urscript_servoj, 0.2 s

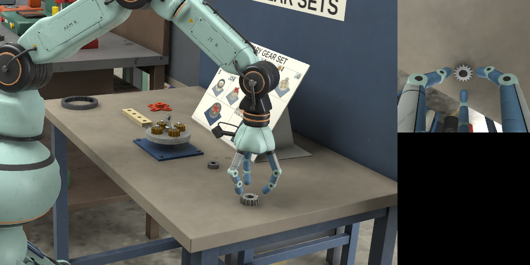R joints 50 42 77 9 54 -63, 362 -460 45, 0 0 -100, 99 15 0, 53, tips 0 -35 147, 30 18 147, -30 17 146. Torso joints 226. Base. Camera -443 -1565 619, 49 82 -32, 87 -50 5
servoj([0.8735, 0.7364, 1.3502, 0.1559, 0.9499, -1.1079])
rq_move(160)
set_thumb([0.000, -0.035, 0.147])
set_index([0.030, 0.018, 0.147])
set_middle([-0.030, 0.017, 0.146])
set_torso([0.226])
set_base([0.000, 0.000, 0.0000])

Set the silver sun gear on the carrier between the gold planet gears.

servoj([0.8687, 0.7602, 1.3577, 0.1551, 0.9167, -1.0901])
rq_move(159)
set_middle([-0.030, 0.018, 0.146])
